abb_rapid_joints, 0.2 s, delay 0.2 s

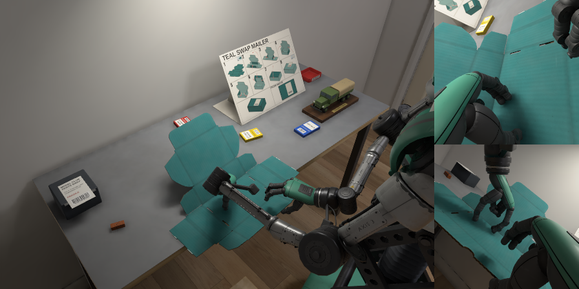R joints 31 8 -94 92 -44 -79 94, 365 133 38, 57 9 -82, 81 13 57, 54, tips 15 9 124, 24 78 125, 6 78 125, -10 40 66, -21 39 60. L joints 26 26 -19 74 63 -71 -63, 506 197 17, 1 0 -100, -38 92 -1, 48, tips 16 -16 124, 23 -79 126, 7 -79 125, -10 -40 66, -21 -39 59. Torso joints 342. Base. Camera 85 839 919, 44 -61 -65, -81 -59 0
T_ROB_R: MoveAbsJ [31.0,8.4,-93.6,91.6,-44.3,-78.9,94.3], vmax, fine, tool0;
T_ROB_R: g_MoveTo 54.2;
T_ROB_R: Set_thumb [15.3,8.6,124.3];
T_ROB_R: Set_index [23.7,77.7,125.2];
T_ROB_R: Set_middle [6.2,77.9,125.0];
T_ROB_R: Set_ring [-9.6,40.5,66.1];
T_ROB_R: Set_little [-21.5,38.6,59.6];
T_ROB_L: MoveAbsJ [25.9,25.8,-19.2,74.2,63.1,-71.5,-63.4], vmax, fine, tool0;
T_ROB_L: g_MoveTo 47.8;
T_ROB_L: Set_thumb [15.6,-16.0,124.2];
T_ROB_L: Set_index [22.8,-78.8,125.5];
T_ROB_L: Set_middle [6.7,-78.8,125.3];
T_ROB_L: Set_ring [-9.6,-40.2,66.4];
T_ROB_L: Set_little [-21.4,-39.2,59.3];
Set_torso [342.0];
Set_base [0.0,0.0,0.0];

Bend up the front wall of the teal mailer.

T_ROB_R: MoveAbsJ [36.3,9.0,-84.3,95.6,-24.4,-76.7,81.4], vmax, fine, tool0;
T_ROB_R: g_MoveTo 37.8;
T_ROB_R: Set_thumb [15.1,21.6,124.3];
T_ROB_R: Set_index [23.8,77.4,125.2];
T_ROB_R: Set_middle [6.2,78.1,125.0];
T_ROB_R: Set_ring [-10.5,40.5,66.1];
T_ROB_R: Set_little [-21.2,39.4,60.0];
T_ROB_L: MoveAbsJ [26.0,25.1,-19.7,71.7,63.1,-70.7,-65.1], vmax, fine, tool0;
T_ROB_L: g_MoveTo 32.7;
T_ROB_L: Set_thumb [13.5,-21.0,123.7];
T_ROB_L: Set_index [24.2,-81.4,125.6];
T_ROB_L: Set_middle [5.7,-77.0,125.4];
T_ROB_L: Set_ring [-9.6,-40.2,66.5];
T_ROB_L: Set_little [-21.3,-39.2,59.3];
